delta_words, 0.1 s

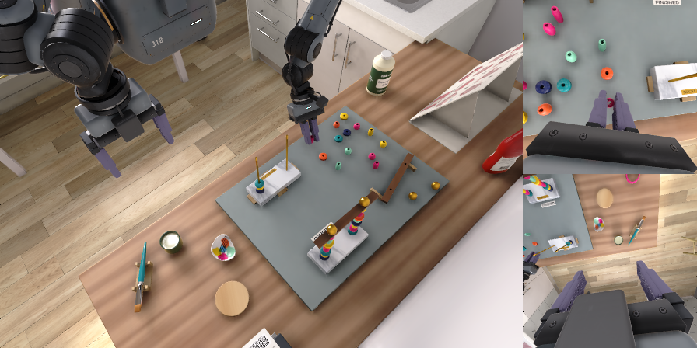R -234 462 350, 0 100 0, -77 0 -64, 94. L 107 839 661, 21 87 -46, -91 0 -41, 16. Base. Camera 894, -5 84 54, 100 6 0

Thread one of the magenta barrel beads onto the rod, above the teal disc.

R right 0 tipaway 0 L left 9 up 40 near 9 cw 1 close 3 B500500500
